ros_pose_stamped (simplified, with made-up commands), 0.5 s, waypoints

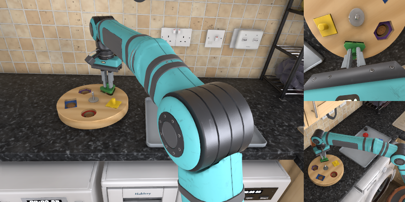R 792 314 72, 0 0 -100, 34 94 0, 13. Camera 49 201 476, 83 -8 -55, -7 -100 5
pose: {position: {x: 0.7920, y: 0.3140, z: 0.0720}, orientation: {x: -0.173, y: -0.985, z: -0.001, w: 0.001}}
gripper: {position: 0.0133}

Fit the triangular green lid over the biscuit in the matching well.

pose: {position: {x: 0.7923, y: 0.3138, z: 0.0594}, orientation: {x: -0.174, y: -0.985, z: -0.001, w: 0.001}}
gripper: {position: 0.0077}
